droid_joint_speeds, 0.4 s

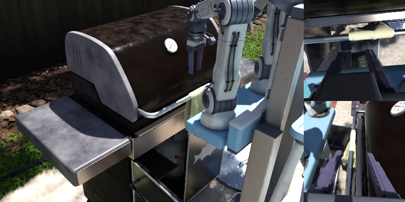R joints 46 8 117 37 101 35, 514 -224 1151, 0 85 -53, 100 0 0, 52. L joints -29 -11 124 1 67 29, 501 57 1101, -1 -1 -100, 1 -100 1, 45. Torso joints 698. Camera -244 1031 1673, 62 -59 -52, -69 -72 0

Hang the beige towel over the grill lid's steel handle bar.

[0.00, 0.00, 0.00, 0.00, 0.00, 0.00, 0.35, 0.03, -0.02, -0.04, -0.02, 0.04, -0.02, 0.44, 0.000]
